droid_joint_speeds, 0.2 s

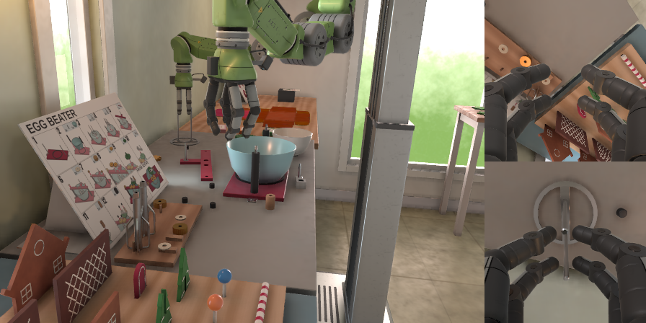R joints -5 33 15 50 138 121 35, 629 -149 950, 0 0 -100, -31 95 0, 15, tips 18 -16 147, 18 15 146, -18 15 146, -18 -15 146. L joints 66 18 52 46 113 156 1, 289 668 1085, 0 0 -100, -70 72 0, 30, tips 19 23 146, 18 -23 146, -18 -22 146, -18 22 146. Torso joints 836. Base. Camera 149 1427 1269, 14 -94 -31, -99 -16 3

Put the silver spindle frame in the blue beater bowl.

[0.00, -0.01, 0.01, 0.01, -0.01, 0.02, -0.01, 0.88, 0.000, 0.000, 0.000, 0.000, 0.000, 0.000, 0.000, 0.000, 0.000, 0.000, 0.000, 0.000, 0.00, 0.00, 0.00, 0.00, 0.00, 0.00, 0.00, 0.77, 0.000, 0.000, 0.000, 0.000, 0.000, 0.000, 0.000, 0.000, 0.000, 0.000, 0.000, 0.000, 0.000, 0.000, 0.000, 0.00]
